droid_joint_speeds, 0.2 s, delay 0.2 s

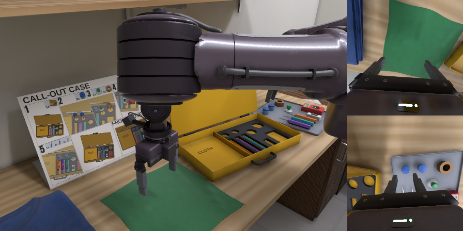R joints 91 84 -113 83 -59 2 96, 431 -555 868, 15 -1 -99, -11 -99 0, 42. L joints 99 51 -115 106 -71 0 143, 453 244 906, 0 0 -100, 0 -100 0, 110. Torso joints 762. Base. Camera 80 684 1365, 53 -72 -44, -80 -59 0

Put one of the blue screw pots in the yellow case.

[0.00, -0.01, 0.00, 0.00, 0.00, 0.00, 0.01, 0.62, 0.00, -0.01, 0.00, -0.01, 0.00, 0.00, 0.00, 0.00, 0.000, 0.000, 0.000, 0.00]
